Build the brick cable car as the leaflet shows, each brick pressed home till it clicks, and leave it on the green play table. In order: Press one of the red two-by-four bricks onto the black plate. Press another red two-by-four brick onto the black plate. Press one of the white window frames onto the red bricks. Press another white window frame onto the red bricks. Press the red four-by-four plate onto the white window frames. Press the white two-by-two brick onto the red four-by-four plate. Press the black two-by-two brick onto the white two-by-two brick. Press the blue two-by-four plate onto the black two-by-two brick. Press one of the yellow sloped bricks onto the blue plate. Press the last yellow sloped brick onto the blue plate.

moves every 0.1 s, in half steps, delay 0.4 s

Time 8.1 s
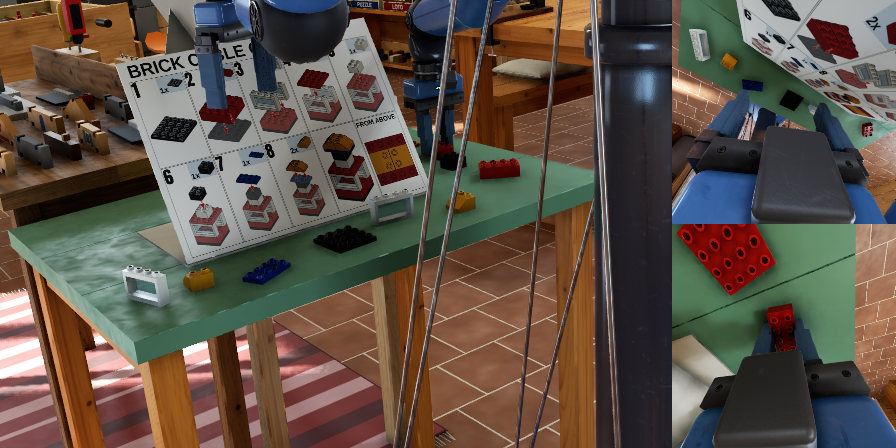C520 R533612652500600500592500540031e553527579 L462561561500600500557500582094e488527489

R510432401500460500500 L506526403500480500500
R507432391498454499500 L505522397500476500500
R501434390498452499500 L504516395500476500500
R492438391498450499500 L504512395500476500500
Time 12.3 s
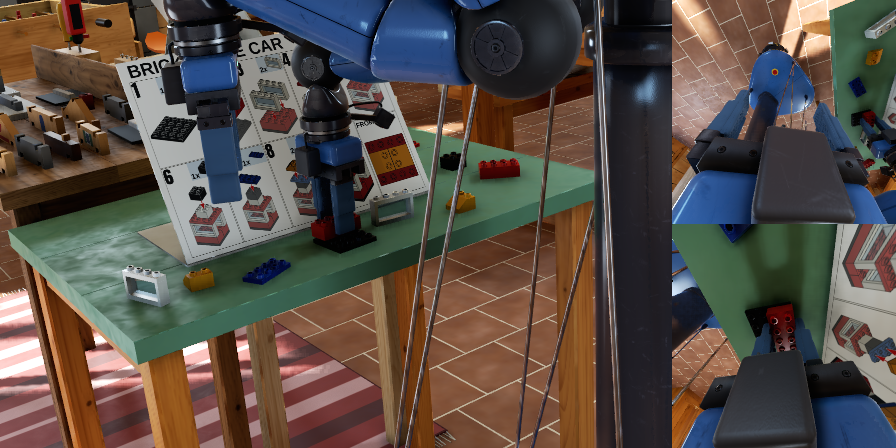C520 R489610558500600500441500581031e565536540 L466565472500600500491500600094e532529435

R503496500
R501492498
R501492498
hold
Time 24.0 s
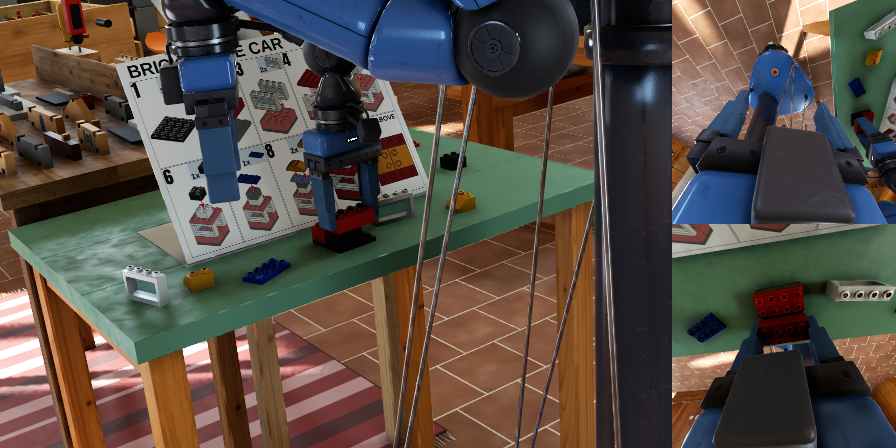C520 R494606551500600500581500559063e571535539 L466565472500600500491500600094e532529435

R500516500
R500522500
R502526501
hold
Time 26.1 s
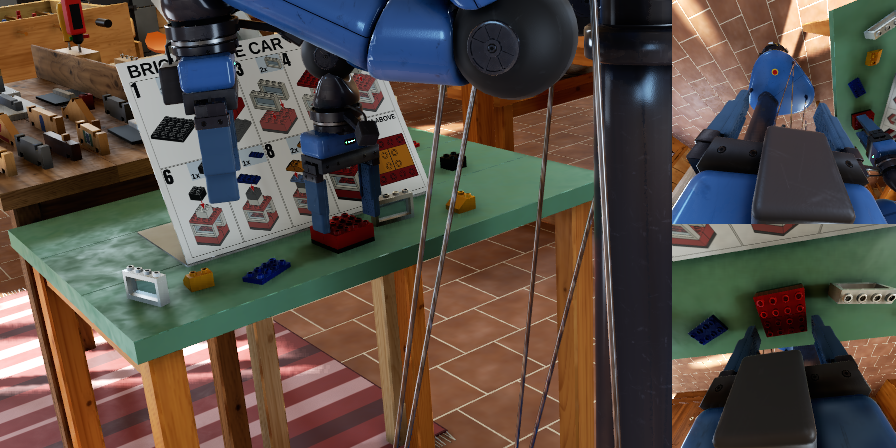C520 R492604551500600500581500559075e571535540 L466565472500600500491500600094e532529435

R406474452498488499500
R406474452500486500500
R406474452500486500500
R408474453500488500500
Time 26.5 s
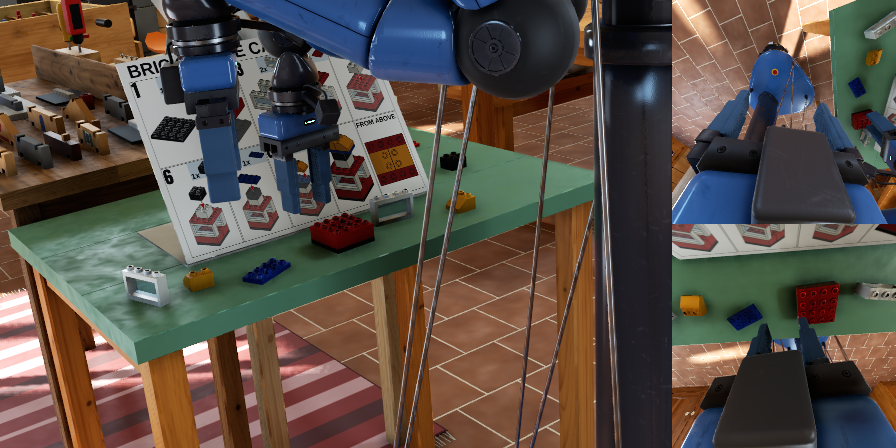C520 R478595543499600500576500565035e560536541 L466564472500600500491500600094e532529435

R408474453499488502500
R406474452499488502500
R407474455500488500500
R419480459500488500500
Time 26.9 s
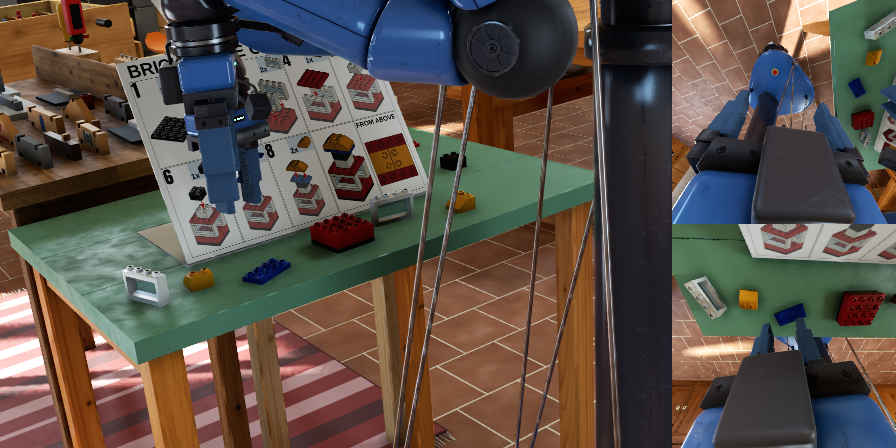C520 R457590533500600500569499572034e539533539 L466565472500600500491500600094e532529435

R437490467499490502500
R462506480
R483518493
R494516498
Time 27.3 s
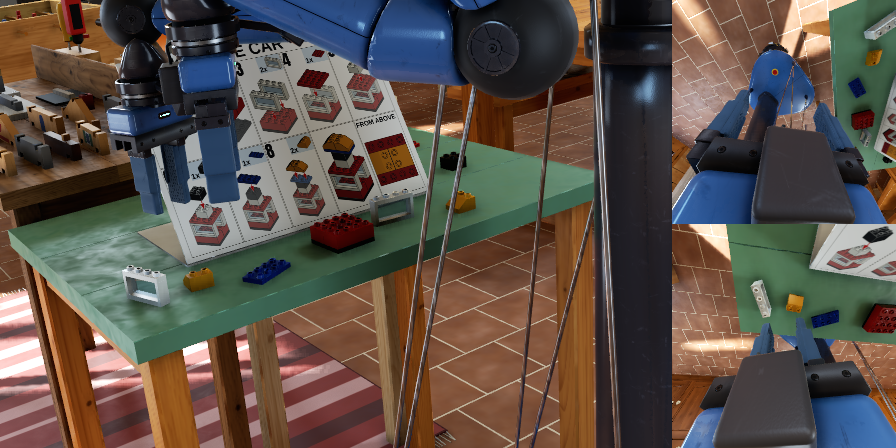C520 R436584522500600501562499578034e517523534 L466565472500600500491500600094e532529435

hold
hold
hold
R502504501 L500504500
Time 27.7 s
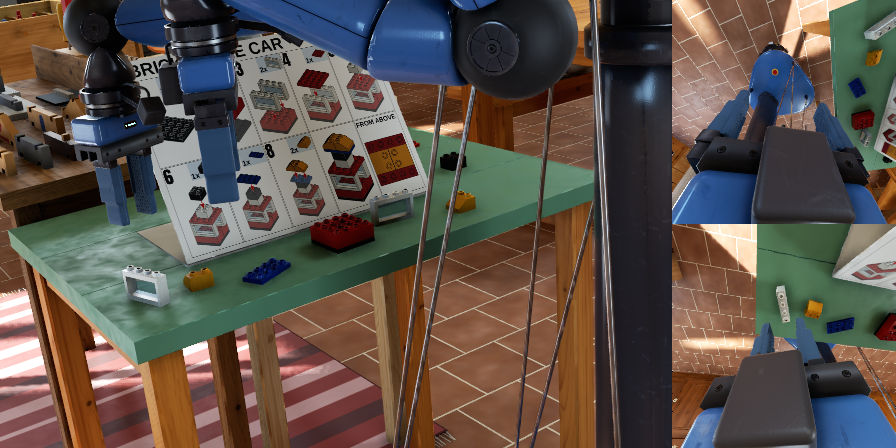C520 R429586518500600500560500580034e507516531 L466565472500600500491500600094e532529435

R502518501e500518500 L500518500e500518500
R500534500e498534499 L500534500e500536500
R500544500e498542499 L500544500e501542498
R500546500500498500500e498538499 L500546500e501540498
R500542500e498538499 L500542500e501540498
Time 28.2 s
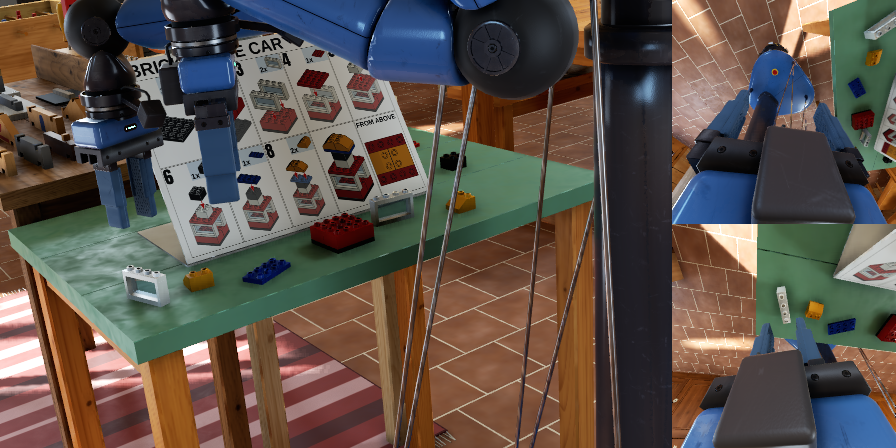C520 R429587518500600500560500580034e507516531 L466565472500600500491500600094e532529435

R500528500500500500500e500540500 L500528500e497540500
R500512500e502526501 L502512501e497526500
hold
hold
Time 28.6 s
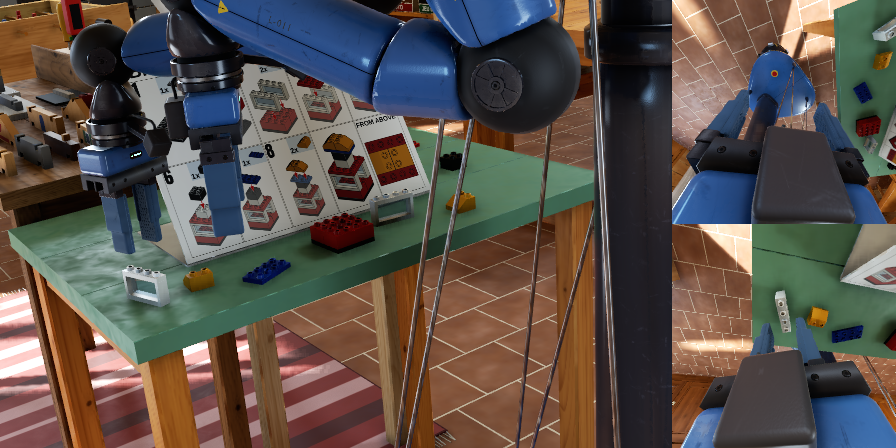C520 R429596519500600500559500581034e507524531 L466574472500600500491500600094e533537434

hold
hold
R500526500
R498550499500502500500
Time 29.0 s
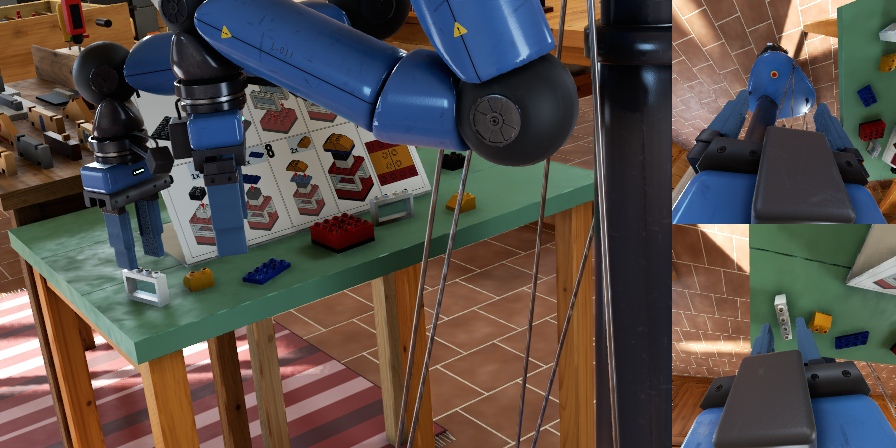C520 R429600519500600500559500581034e507529531 L466578473500600500491500600094e532542435

R498544499
R500524500
hold
hold
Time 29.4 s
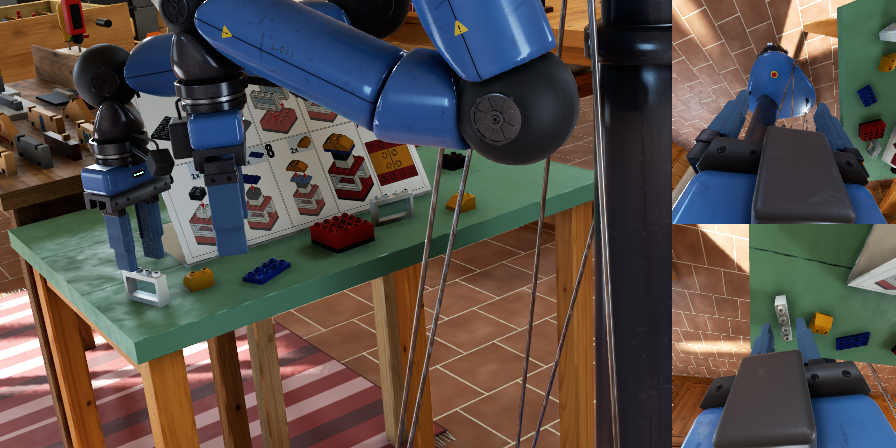C520 R429603519500600500559500581034e506529531 L466578473500600500491500600094e532542435

R500500500500500500466
hold
hold
hold
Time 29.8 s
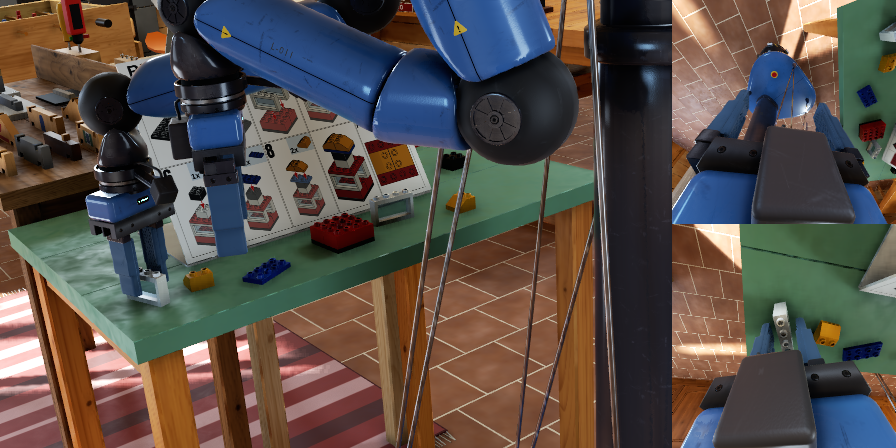C520 R428609518500600500560500580034e504527531 L466578473500600500491500600094e532542435

hold
hold
hold
hold
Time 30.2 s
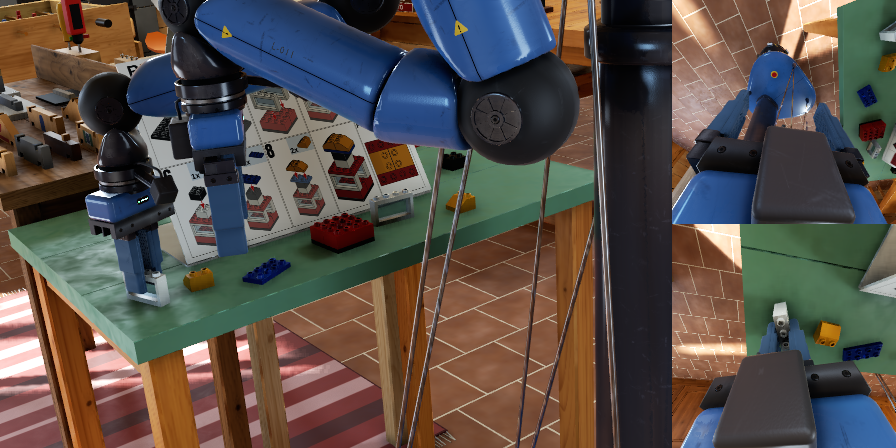C520 R428609518500600500560500580015e504527531 L466578473500600500491500600094e532542435

R506482502500498500500
R515462506500492500500
R539456518500478500500
R565458530500466500500
R587472540500454500500
R602488547501444498500
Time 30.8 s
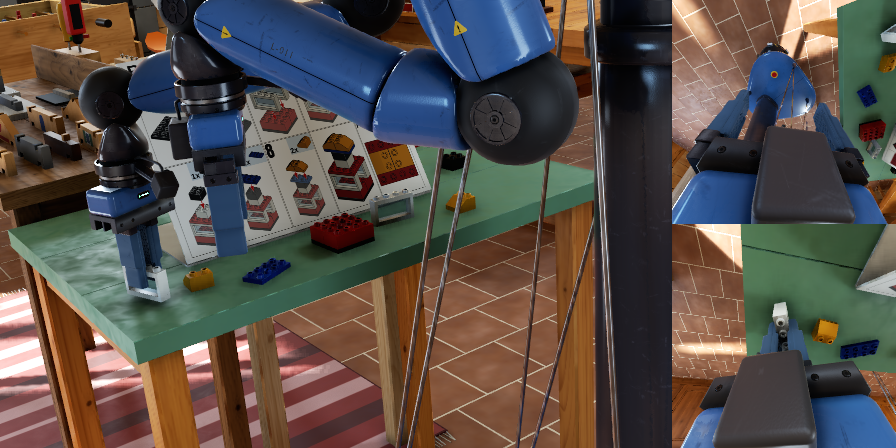C520 R430605519500600500558500582015e507530532 L466578473500600500491500600094e532542435

R607496550501440498500
R607498550501440498500
R608498548501440498500
R608498548501440498500
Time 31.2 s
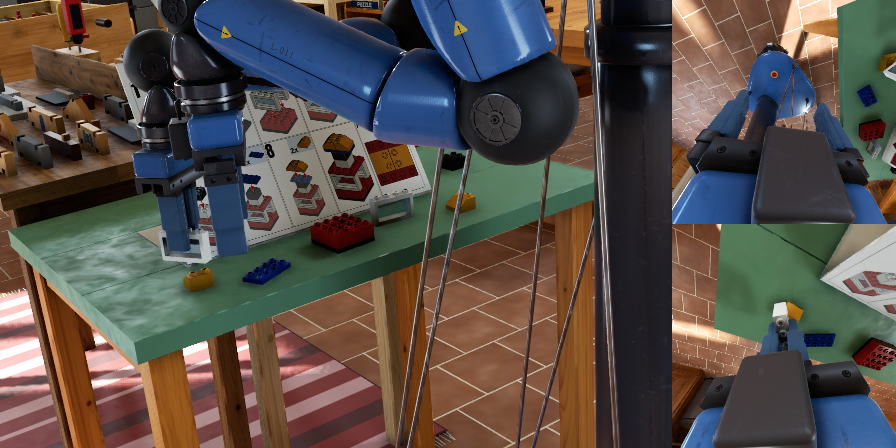C520 R444599526499600500533500594015e521539535 L466578473500600500491500600094e532542435

R607500550501442498500
R603502549500444500500
R590504540500450500500
R573506533501460498500
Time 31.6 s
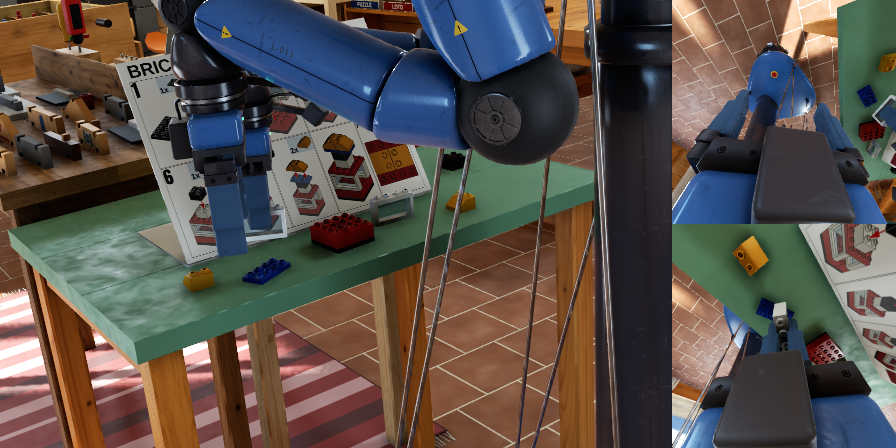C520 R471598538499600500482500598015e551549540 L466578473500600500491500600094e532542435

R548506522501472498500
R528504513501484498500 L498500499
R513502507
R503500502500498500500
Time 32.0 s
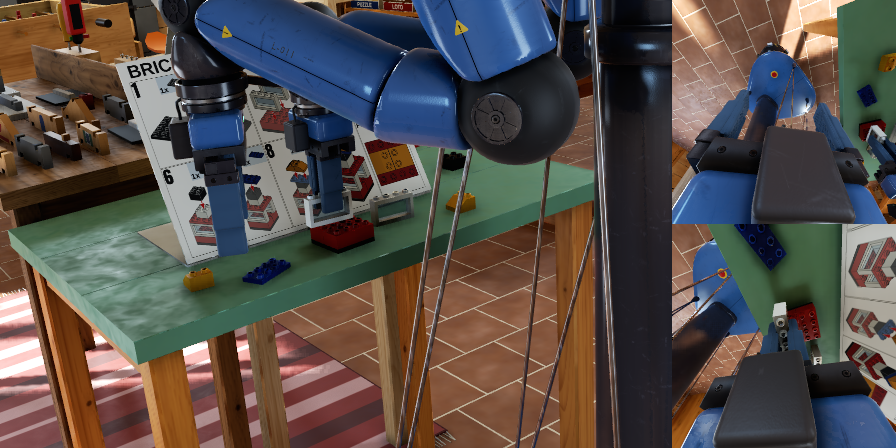C520 R489598546499600499450500587015e567549540 L466578473500600500491500600094e532542435

hold
hold
hold
hold
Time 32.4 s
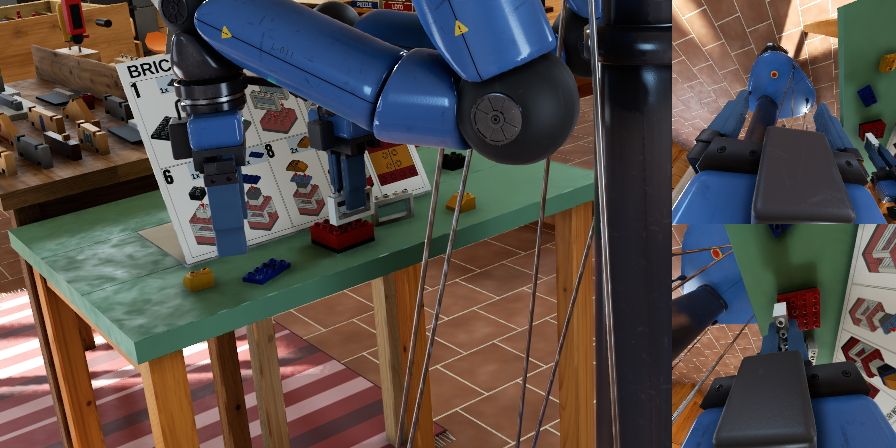C520 R494599549500600500441500581015e574549539 L466578472500600500491500600094e532542435

hold
R497508500
R495514504
R498514503
R500512500
R500514500
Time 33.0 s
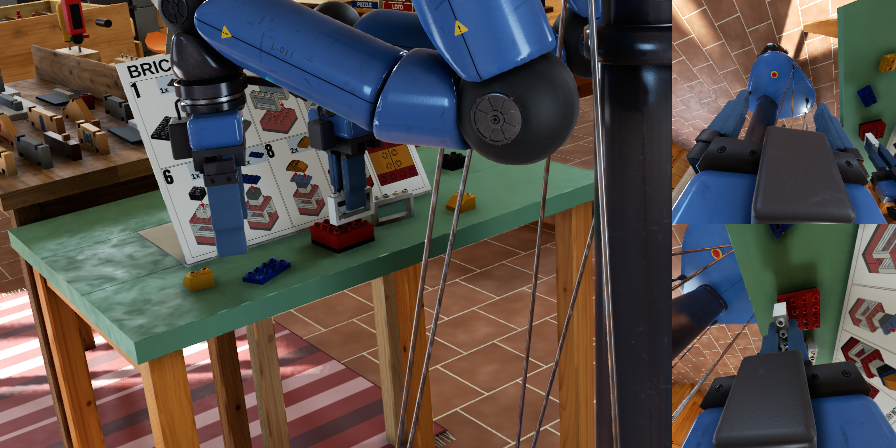C520 R494599549500600500441500581015e574549539 L466578472500600500491500600094e532542435

R500516500
R500520500
R500520500
hold
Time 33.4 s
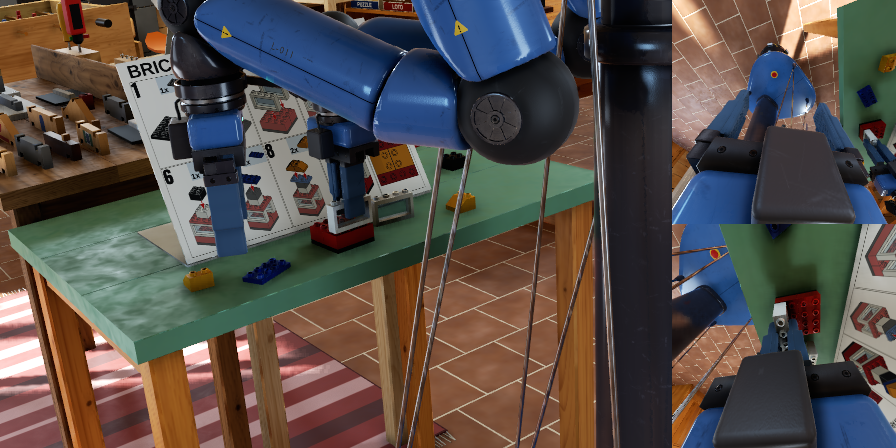C520 R494602549500600500441500581015e573549539 L466578473500600500491500600094e532542435

R500522500
hold
hold
hold
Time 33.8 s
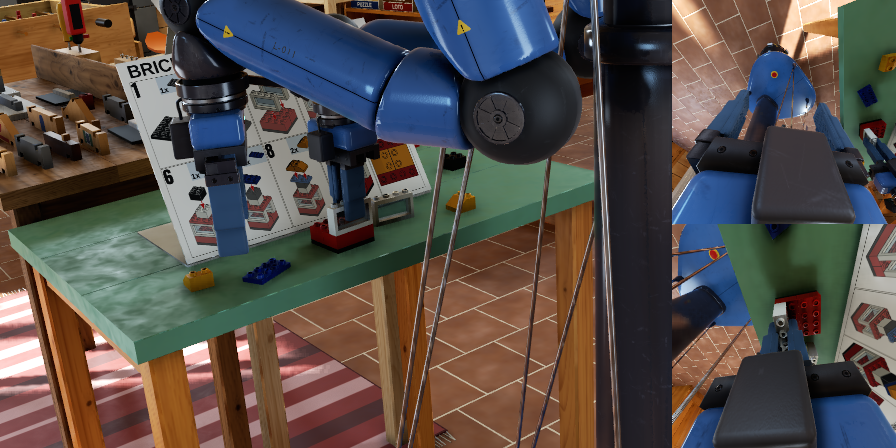C520 R494603549499600500441499581015e573549539 L466578472500600500491500600094e532542435

R500510500500500500500
R500502500500500500512
R500500500
hold
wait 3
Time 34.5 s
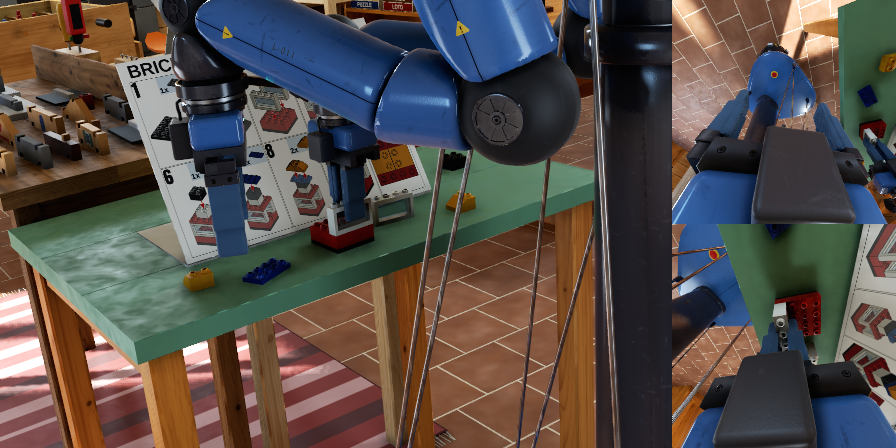C520 R494603549499600500441499581015e573549539 L466578472500600500491500600094e532542435

R500496500 L500500500
R500482500
R500464500
R502446504
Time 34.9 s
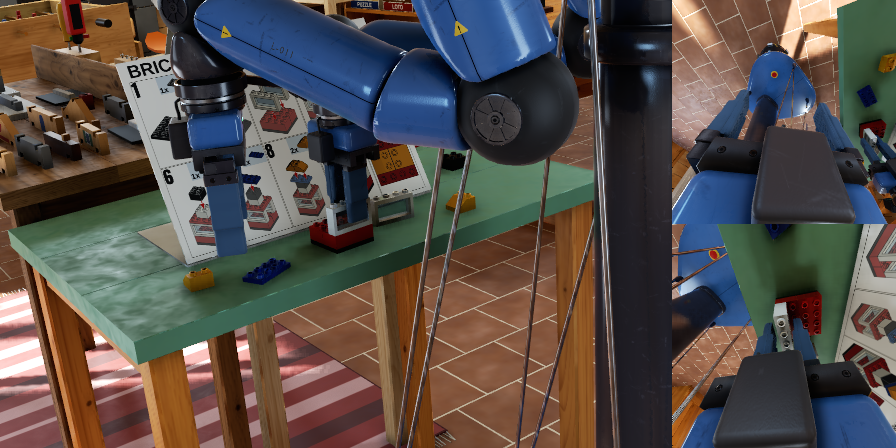C520 R494603549499600500441499581027e573549539 L466578472500600500491500600094e532542435

R509438511500504500507
R523452534500510500500
R538474557500514500500
R547498571501516498500
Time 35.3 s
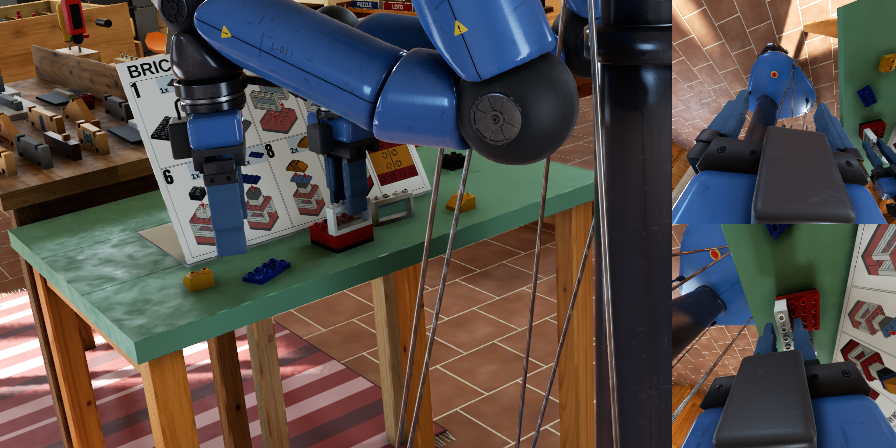C520 R494599549499600500441499581027e573549539 L466578472500600500491500600094e532542435

R546518573501516498500
R540538564501514498500
R531550549501512498500
R519546528
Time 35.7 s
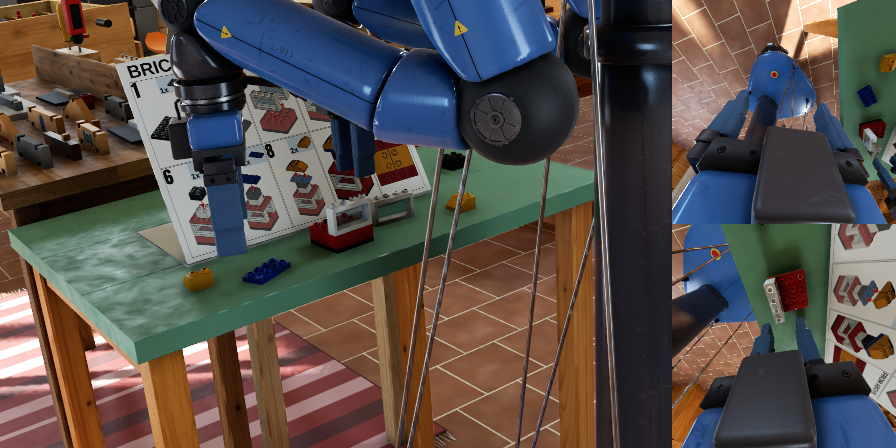C520 R499589557499600500447499585034e575549538 L466578472500600500491500600094e532542435

R507534510500502500500
R503518502
hold
hold
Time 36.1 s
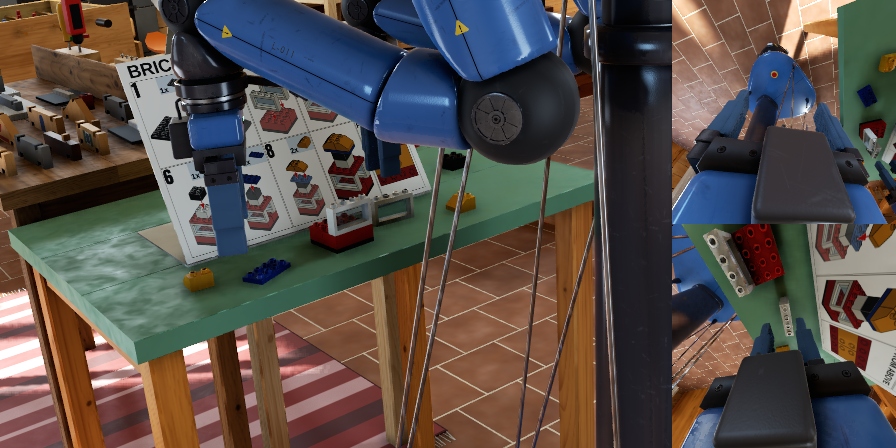C520 R508597571500600500457500590034e578548532 L466578472500600500491500600094e532542435

hold
hold
R501526498
R504552498500498500500
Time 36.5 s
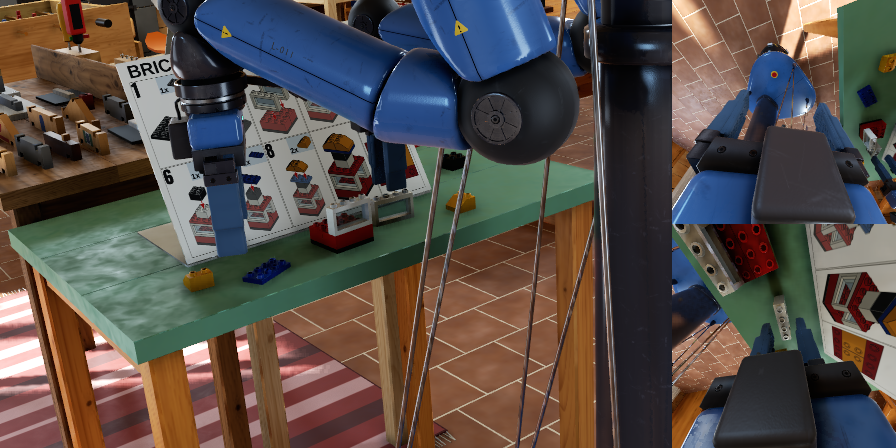C520 R509600572500600500457500590034e578548532 L466578472500600500491500600094e532542435

R503544500
R500522500
R500508500
hold
hold
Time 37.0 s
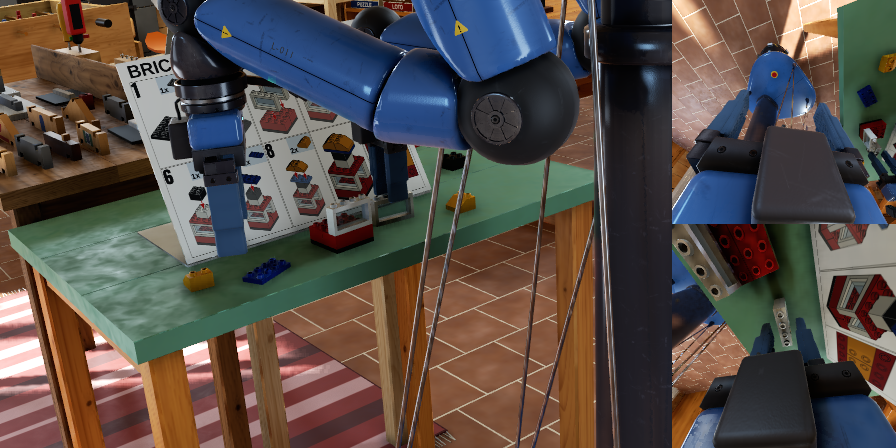C520 R509606572500600500456500590034e578548532 L466578472500600500491500600094e532542435

R500498500500500500466
hold
R500500500
hold
hold
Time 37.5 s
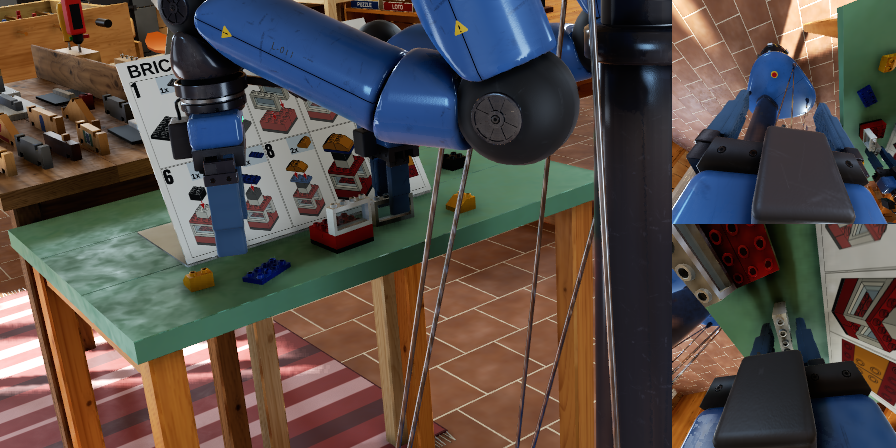C520 R509609572500600500456500590034e578548532 L466578472500600500491500600094e532542435

hold
hold
hold
R490478500500498500500
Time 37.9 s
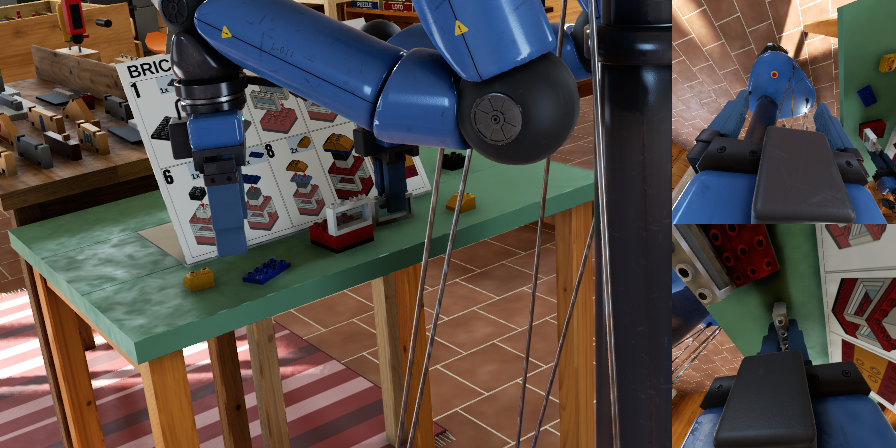C520 R509609572500600500456500590015e578548532 L466578472500600500491500600094e532542435

R474456501500496500500
R449448495500490500500
R427452485500486500500
R421472463500482500500
R427496445498482499500
R449504448500486500500
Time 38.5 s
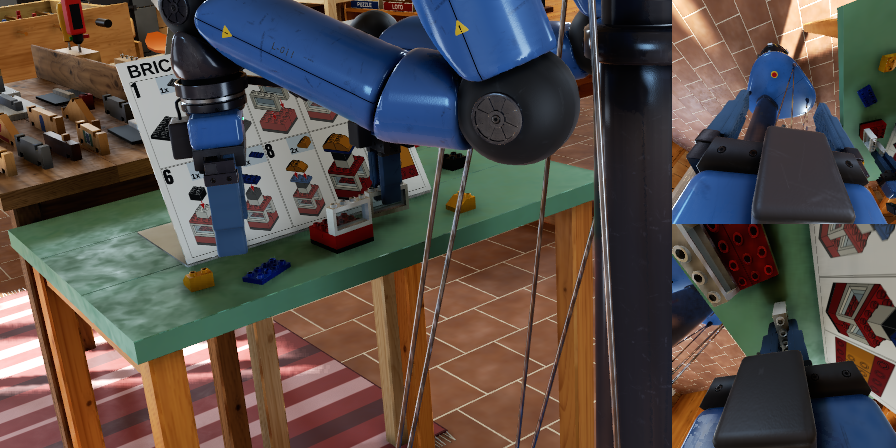C520 R505603572500600500454500589015e574548535 L466578472500600500491500600094e532542435

R475502462500492500500
R492502480
hold
R500500500499500502500
